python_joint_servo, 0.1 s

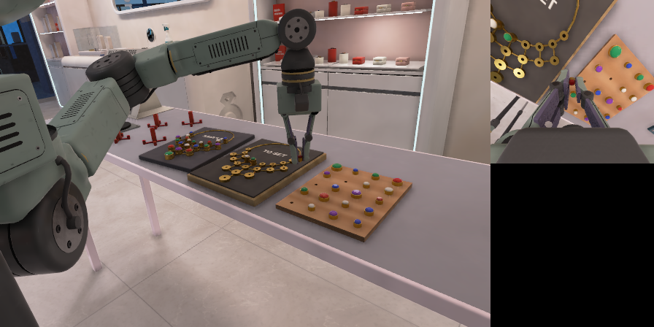R joints -23 106 78 98 72 99 86, 663 -236 75, 0 0 -100, 27 -96 1, 10. Torso joints 577. Base. Camera 23 -373 346, 85 35 -40, 35 -93 -9
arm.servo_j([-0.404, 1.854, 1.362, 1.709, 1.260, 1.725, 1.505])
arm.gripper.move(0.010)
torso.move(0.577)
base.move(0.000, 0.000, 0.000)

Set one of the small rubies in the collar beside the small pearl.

arm.servo_j([-0.506, 1.844, 1.342, 1.707, 1.266, 1.750, 1.603])
arm.gripper.move(0.000)
